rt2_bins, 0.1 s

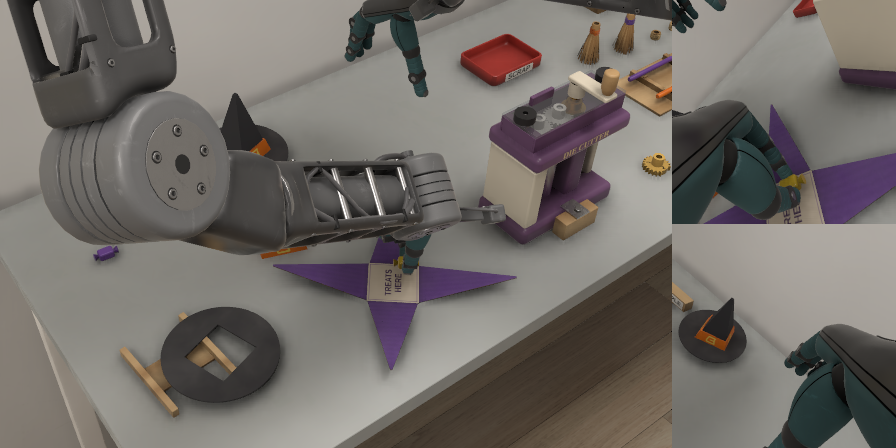R 221 -137 171, 1 0 -100, 94 34 1, 96, tips 15 -12 123, 21 106 124, 4 106 125, -13 107 122. L 25 -68 35, -1 -1 -100, -95 31 0, 3, tips 15 -34 124, 16 -58 126, 6 -45 63, -10 -43 55. Base. Camera -629 335 826, 65 -31 -69, -43 -90 0

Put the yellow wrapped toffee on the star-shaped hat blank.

0 128 128 128 128 128 128 0 128 128 128 128 128 128 128 128 128 128 128 128 128 128 124 128 128 128 255 128 128 128 128 128 128 128 128 128 128 128 128 128 128 128
